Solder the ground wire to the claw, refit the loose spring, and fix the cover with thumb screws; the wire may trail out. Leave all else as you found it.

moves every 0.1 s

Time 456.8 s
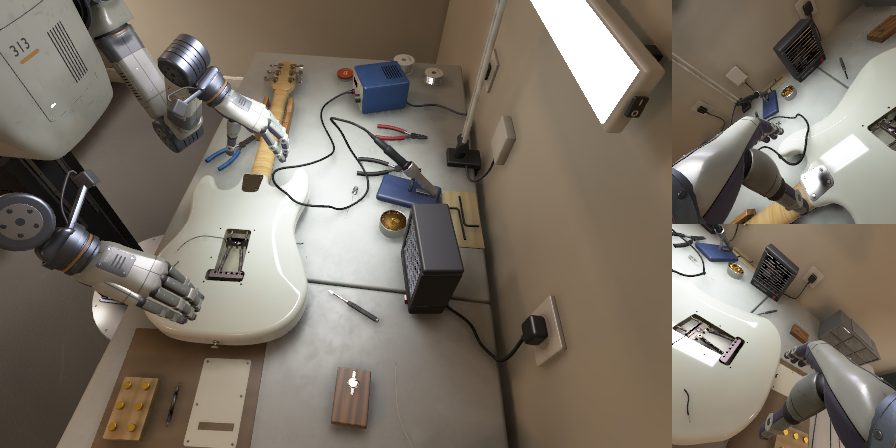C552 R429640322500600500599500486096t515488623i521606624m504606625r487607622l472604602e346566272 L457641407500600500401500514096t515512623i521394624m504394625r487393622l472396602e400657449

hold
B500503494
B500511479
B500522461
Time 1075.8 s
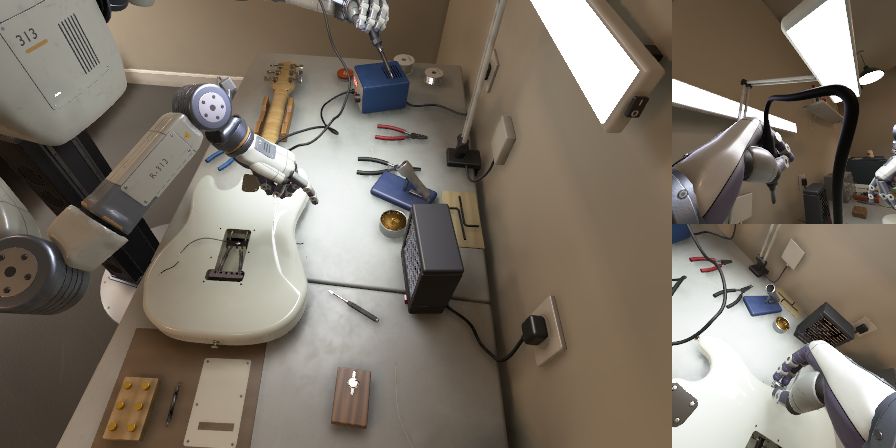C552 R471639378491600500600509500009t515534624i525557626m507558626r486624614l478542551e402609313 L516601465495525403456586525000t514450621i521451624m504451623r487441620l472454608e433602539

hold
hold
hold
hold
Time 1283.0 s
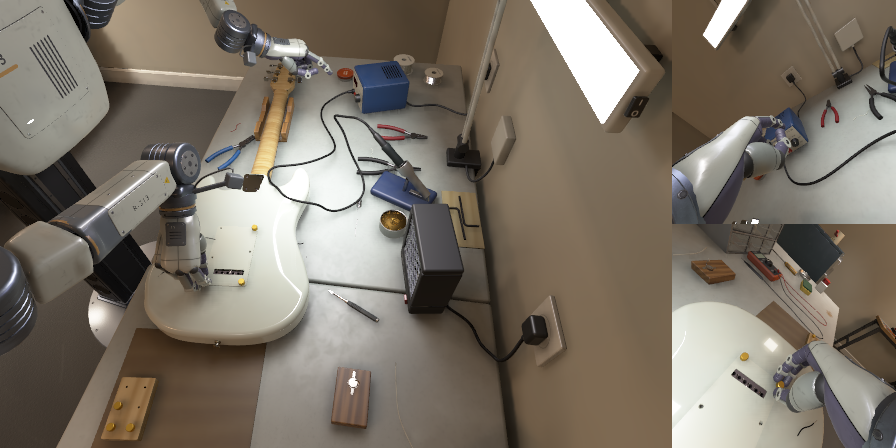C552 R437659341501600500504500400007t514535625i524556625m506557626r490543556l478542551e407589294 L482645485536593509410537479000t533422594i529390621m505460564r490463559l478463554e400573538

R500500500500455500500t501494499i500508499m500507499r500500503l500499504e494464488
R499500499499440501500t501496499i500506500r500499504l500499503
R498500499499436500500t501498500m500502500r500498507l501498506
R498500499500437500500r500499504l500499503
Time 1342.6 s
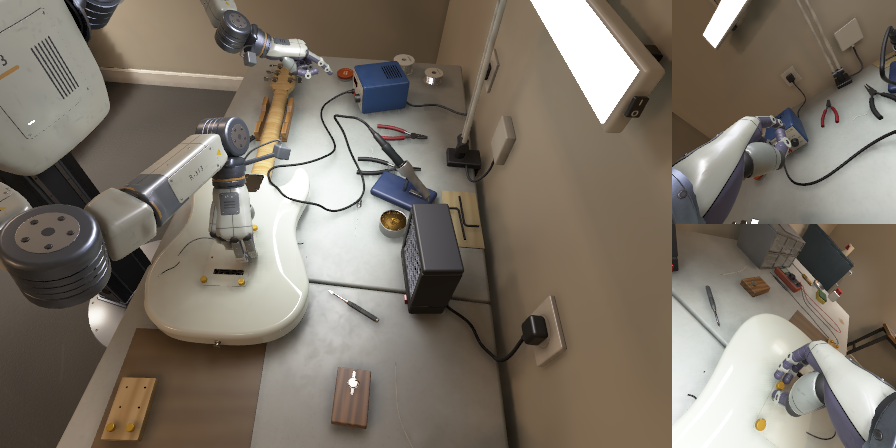C552 R457659358501600500516500401017t515530625i525561625m506563626r490541558l478541552e417595311 L482645485536593509410537479000t533422594i529390621m505460564r490463559l478463554e400573538

R498500500500439500500r500499504l500499503
R499500500500438500500l501499505e480473462
R499500499500438500500r500500502l501499504
R499500499500438500500t500501500r500500502l501500504e470475459
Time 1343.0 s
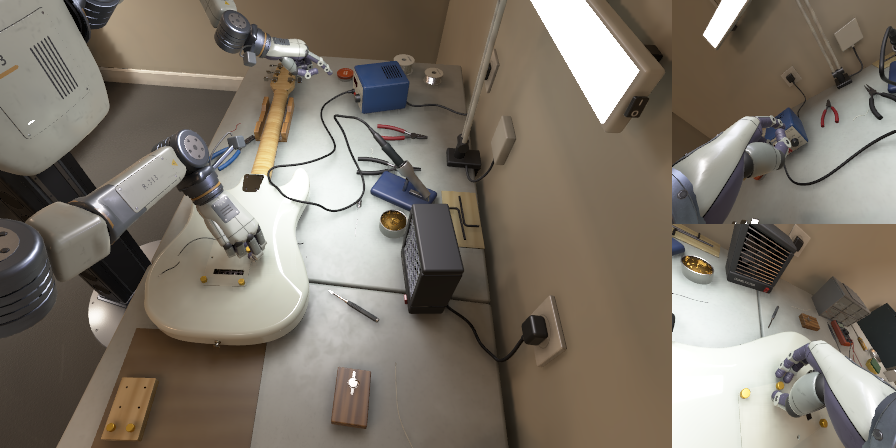C552 R456659358500600500581500442018t515530625i523563625m506563625r490540562l479539558e410586298 L482645485536593509410537479000t533422594i529390621m505460564r490463559l478463554e400573538

R499500499500438500500r500500502l500500502
R499500500500438500500r500500502e468475466
R500500499501438500500r500500502
R500499499501444500500r500500502e482468486
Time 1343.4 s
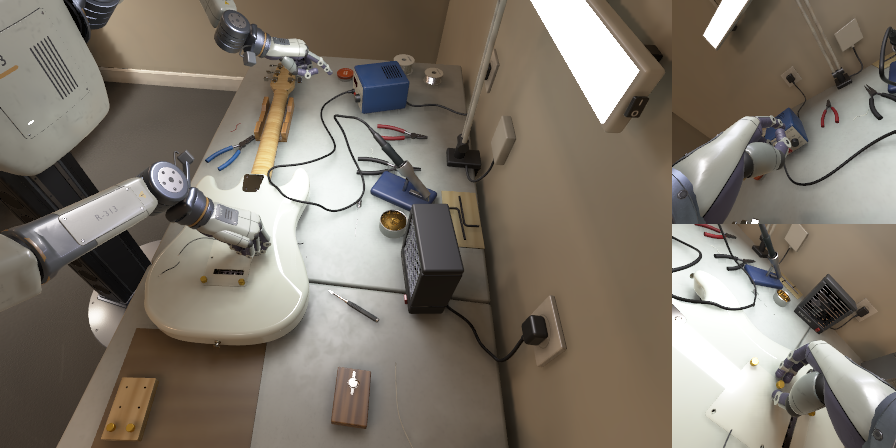C552 R456659358500600499599501517017t515531625i523563625m506563625r490540565l479539560e399577285 L482645485536593509410537479000t533422594i529390621m505460564r490463559l478463554e400572538

R501499499501454500500
R501499500501464500500
R500500502501468500500e516450528
R502499499501474499500e518451533
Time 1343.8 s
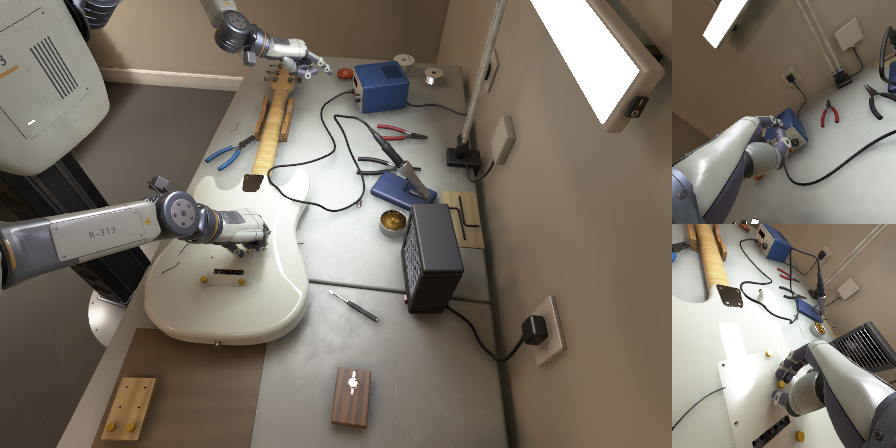C552 R455660358500600500576501565017t515531625i523563625m506563625r490540566l479539560e399562288 L482645485536593509410537479000t533422594i529390621m505460564r490463559l478463554e400573538

R504499498500482499500e509477517
R503499498500487499500e498509495
R500500500500489500500
R499500500500489500500
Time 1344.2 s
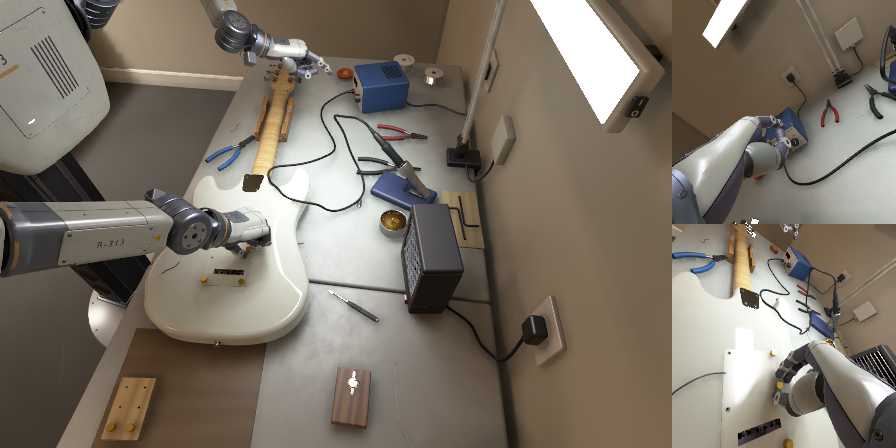C552 R456659357501600499561500579017t515531625i523563625m506563625r490540566l479539560e400560290 L482645485536593509410537479000t533422594i529390621m505460564r490463559l478463554e400572538

R500500500500489500500
R500500501500489501500
R500500500500489500500e492527488
R499500500500489500500
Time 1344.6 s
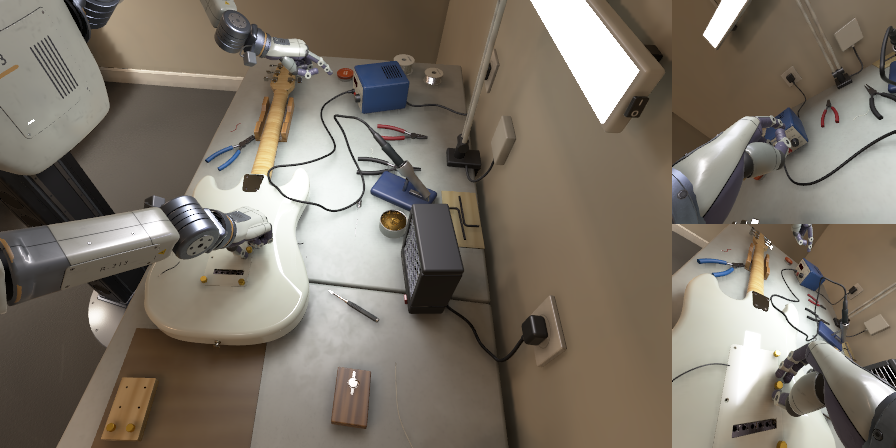C552 R456659358500600499549500587017t515531625i523563625m506563625r490540566l479539560e398570285 L482645485536593509410537479000t533422594i529390621m505460564r490463559l478463554e400572538

R499500499500489500500e495525493
R500500500500489500500
R500501500500488500500e498523497
R501500500500474500500e499538500
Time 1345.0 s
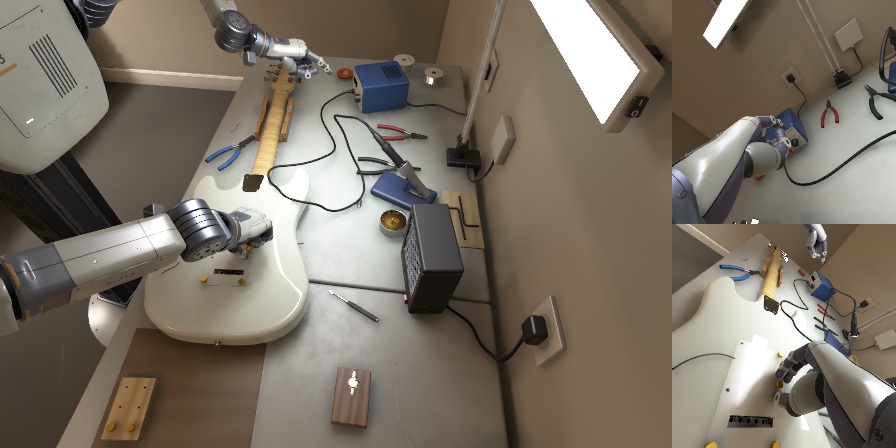C552 R456659357501600499536500593017t515531625i523563625m506563625r490540566l479539560e396578283 L482645485536593509410537479000t533422594i529390621m505460564r490463559l478463554e401572538

R501500500500457500500
R501500499500444500500
R501500500500439500500
R500500501500437500500e538507542
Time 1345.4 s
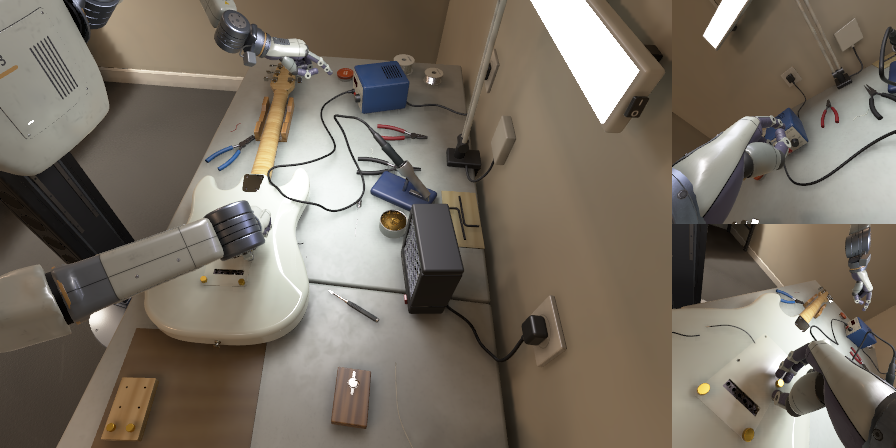C552 R456659357501600500475501597017t515531625i523563625m506563625r490540566l479539560e402591289 L482645484536593509410537479000t533422594i529390621m505460564r490463559l478463554e400572538

R500500502500437501500
R500500501499437500500e536496549
R501500500499438500500e532492549
R501500499498438499500
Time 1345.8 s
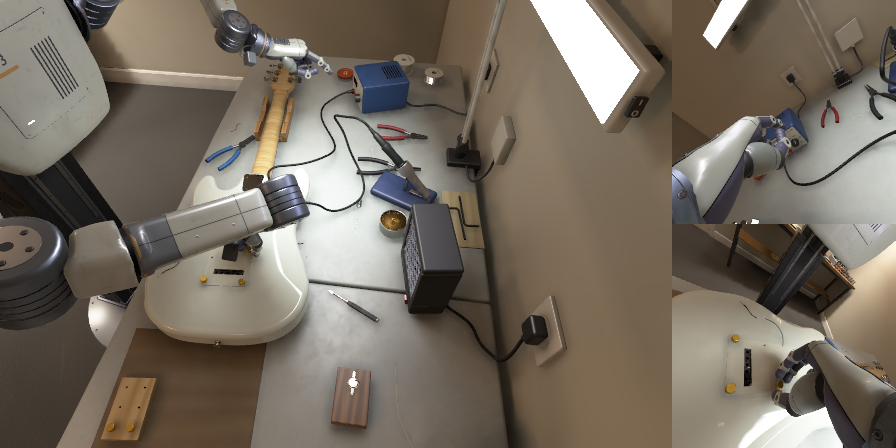C552 R456659357501600501413500549017t515531625i523563625m506563625r490540566l479539560e415591306 L482645485536593509410537479000t533422594i529390621m505460564r490463559l478463554e400572538

R501500500498437499500e522487542
R500500500498437499500
R501500500498439500500
R500500500499455500500e508490518
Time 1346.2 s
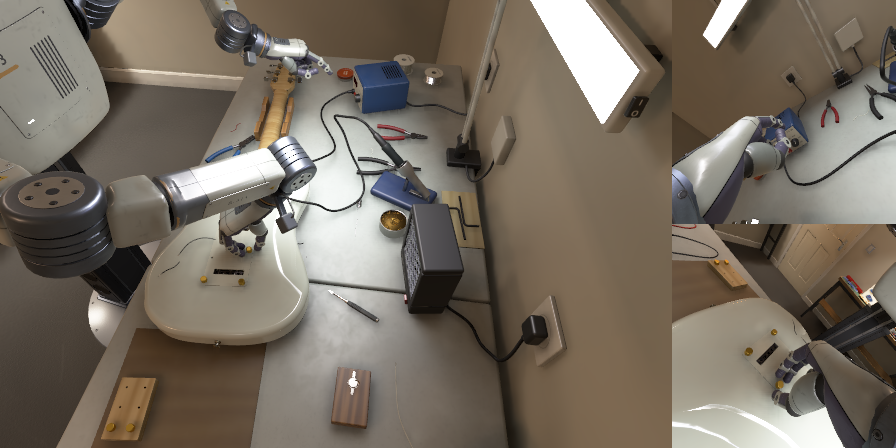C552 R456659358500600501404500472017t515531625i523563625m506563625r490540566l479539560e422587319 L482645485536593509410537479000t533422594i529390621m505460564r490463559l478463554e400572538

R501500500499477500500
hold
R500500499
hold
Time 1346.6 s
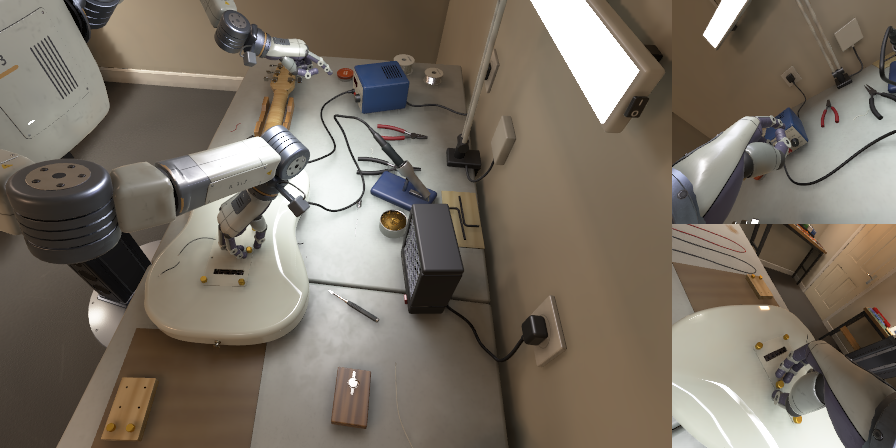C552 R457659358500600500412500453017t515531625i523563625m506563625r490540566l479539560e423585321 L482645485536593509410537479000t533422594i529390621m505460564r490463559l478463554e400572538

R500500499t500506500i500496500m500496500
R501500498500502500500
Rt500506500i500496500m500496500
R501500498500503500500t500506499i500496500m500496500
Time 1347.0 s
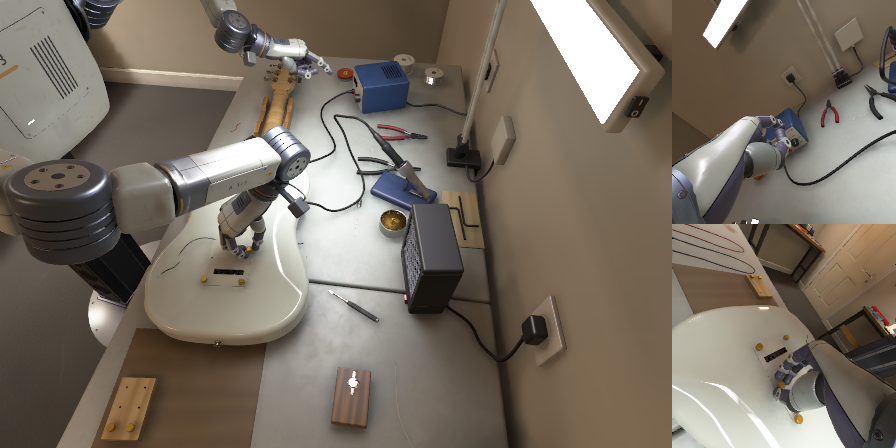C552 R457659357500600500411500454008t515536625i523559625m506559625r490540566l479539560e423585321 L482645485536593509410537479000t533422594i529390621m505460564r490463559l478463554e400572538

R500500499500503499500t500501499i500496500m501500500
R500500499500503499500i500495500m500501500
R500500499500510500500i500495500
R500500499500530500500t501500500i500495500
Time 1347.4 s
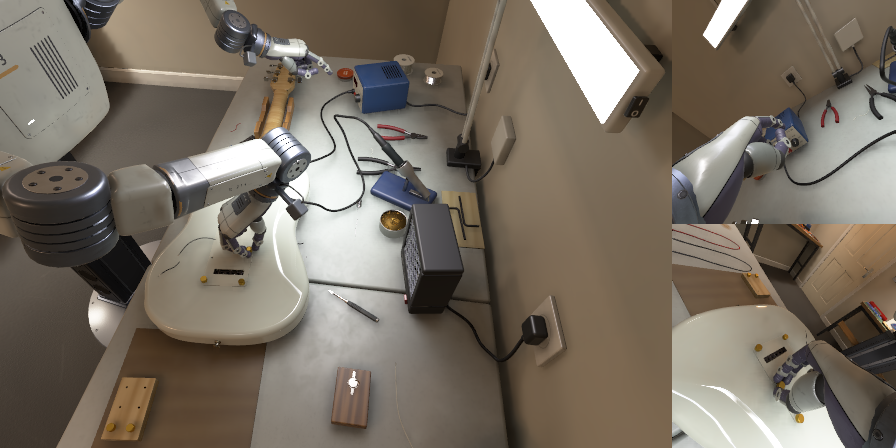C552 R457659357501600500409501459006t514536624i524554626m506560625r490540566l479539560e422585320 L482645485536593509410537479000t533422594i529390621m505460564r490463559l478463554e400572538

R500501499500549500500t501505499i500499499m500497499e492511481
R500501500500560500500t501510497i499498498m500495498r500500497l500500498
R500500500501562500500t501511496i499498498m500494497l501500497e483507465
R500499500501562500500t501510496i499497498m500493497r500500497
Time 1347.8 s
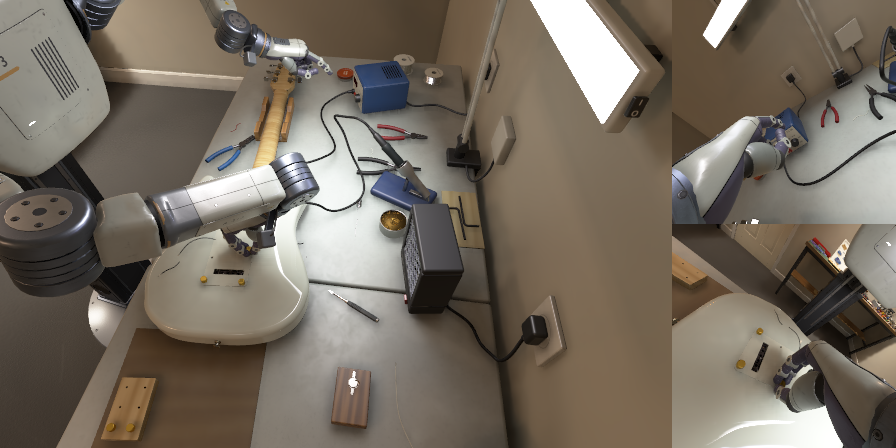C552 R457659357501600499404501526002t515539623i523552624m506560625r490540564l479539558e418589311 L482645485536593509410537479000t533422594i529390621m505460564r490463559l478463554e400573538

R500499500501562500500t500507498i499497499r500500497l501501497e472502454
R500499500501562500500t500504499i499498499m500494498r500500497
R500499500501562500500t500505498i499497499m499493497r500500497l500500498e466496454
R501499500501563500500t500507498r500500497l500500498
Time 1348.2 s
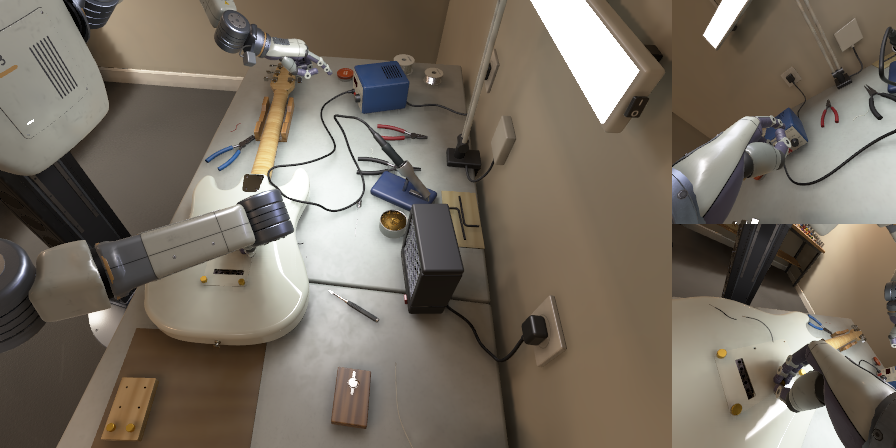C552 R456659357500600499451501587002t516539623i523553625m506560625r490540560l479540555e407590294 L482645485536593509410537479000t533422594i529390621m505460564r490463559l478463554e400572538

R502499500500561500500t500509497i499496498m499492496l500500498e464486461
R502499501500555499500t499508497i499495498m500492497r500501498l500501498
R503499501500550499500r500501498l500501498e482469481
R503499500500542498500
